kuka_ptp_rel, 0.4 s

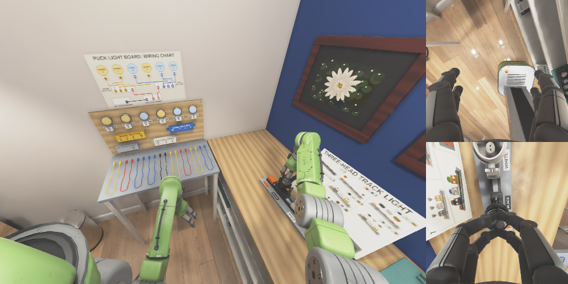R joints 7 50 13 43 130 134 4, 677 -275 166, 0 0 -100, -49 87 0, 0, tips 18 -4 145, 18 5 146, -18 6 145, -18 -3 145. L joints 8 -27 49 94 67 -156 149, 391 244 78, 0 0 -100, 0 -100 0, 126, tips 18 74 147, 18 -74 147, -18 -74 147, -18 74 147. Torso joints 774. Base. Camera 118 19 794, 77 17 -62, 22 -98 0

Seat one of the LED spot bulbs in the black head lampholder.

R: PTP_REL {A1 -0.01, A2 -0.32, A3 1.34, A4 0.08, A5 -1.29, A6 1.86, A7 -1.28}
R: GRIP(0.2)
R: SET_thumb({thumb_x -0.2, thumb_y -26.0, thumb_z 15.8})
R: SET_index({index_x 0.0, index_y 30.0, index_z 24.0})
R: SET_middle({middle_x 0.0, middle_y 28.6, middle_z 22.4})
R: SET_ring({ring_x 0.0, ring_y -29.0, ring_z 23.9})
L: PTP_REL {A1 0.06, A2 -0.16, A3 -0.06, A4 0.26, A5 -0.03, A6 0.06, A7 -0.10}
